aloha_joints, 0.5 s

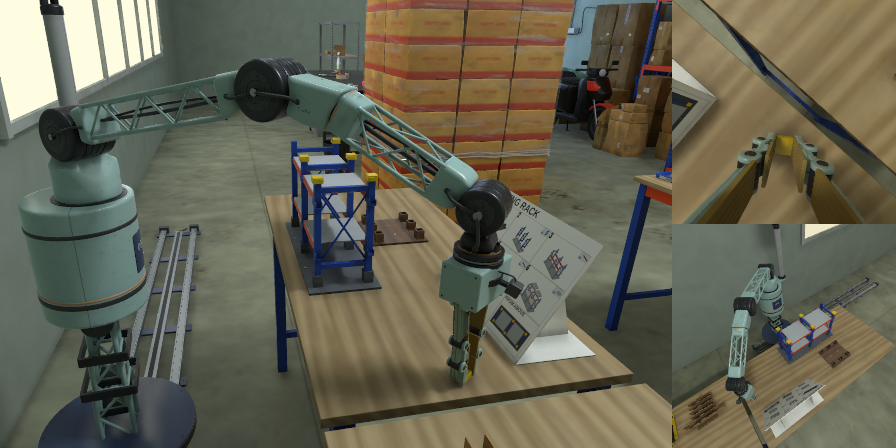R joints 45 73 44 0 63 17, 788 -760 30, 0 0 -100, -88 -48 0, 26. Torso joints 221. Base. Camera 294 -1469 658, 28 89 -37, 96 -29 1
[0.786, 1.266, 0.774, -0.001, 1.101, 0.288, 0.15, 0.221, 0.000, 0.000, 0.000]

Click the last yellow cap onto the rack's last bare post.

[0.761, 1.098, 1.014, -0.003, 1.027, 0.349, 0.09, 0.221, 0.000, 0.000, 0.000]
